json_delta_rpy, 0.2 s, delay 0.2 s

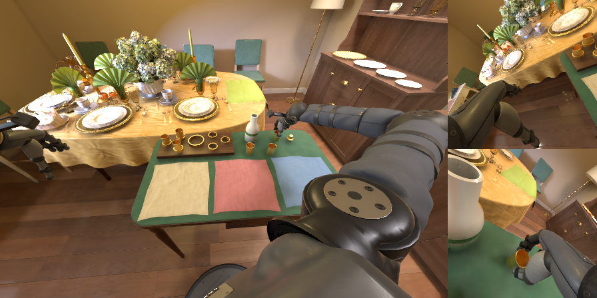R 431 -665 847, 0 0 -100, 72 -70 0, 30, tips 15 23 124, 24 68 126, 6 68 125, -10 40 61, -21 40 55. L 641 160 1023, 0 0 -100, -97 26 0, 96, tips 15 12 123, 21 -106 124, 4 -106 125, -13 -107 122, -28 -104 102. Base. Head -38 45. Camera 114 -50 1356, 56 -43 -71, -61 -79 0

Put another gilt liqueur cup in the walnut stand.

{"right": {"position": {"x": 0.2, "y": -0.1, "z": 14.0}, "grip": 0.16}}
